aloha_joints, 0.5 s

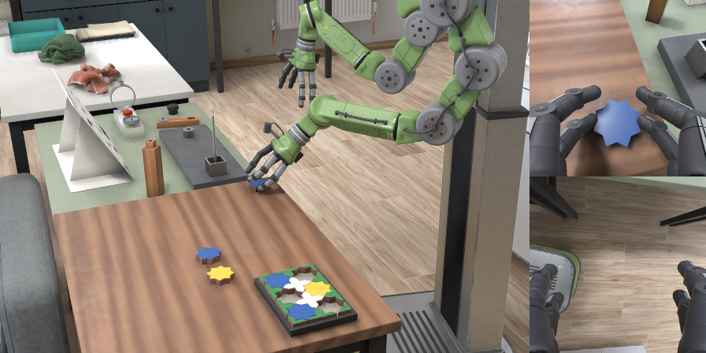R joints 39 -33 51 108 121 151 154, 333 -382 128, 19 -8 -98, 27 -95 13, 126, tips 18 -74 147, 18 74 147, -18 74 147, -18 -74 147. L joints -35 -29 47 76 132 66 -65, 518 14 32, 73 -1 -68, -2 -100 0, 37, tips 18 27 147, 18 -26 146, -18 -30 147, -18 30 147. Torso joints 729. Base. Camera 729 1825 852, -12 -90 -41, -99 14 -3
[-0.618, -0.507, 0.817, 1.329, 2.305, 1.153, -1.142, 0.29, 0.018, 0.027, 0.147, 0.018, -0.026, 0.146, -0.018, -0.030, 0.147, -0.018, 0.030, 0.147, 0.673, -0.581, 0.885, 1.891, 2.106, 2.638, 2.685, 1.00, 0.018, -0.074, 0.147, 0.018, 0.074, 0.147, -0.018, 0.074, 0.147, -0.018, -0.074, 0.147, 0.729, 0.000, 0.000, 0.000]

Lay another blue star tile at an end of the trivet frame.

[-0.532, -0.537, 0.894, 1.383, 2.246, 1.297, -1.180, 0.31, 0.018, 0.028, 0.147, 0.018, -0.027, 0.146, -0.018, -0.023, 0.145, -0.018, 0.022, 0.145, 0.673, -0.580, 0.884, 1.891, 2.107, 2.637, 2.686, 1.00, 0.018, -0.074, 0.147, 0.018, 0.074, 0.147, -0.018, 0.074, 0.147, -0.018, -0.074, 0.147, 0.730, 0.000, 0.000, 0.000]
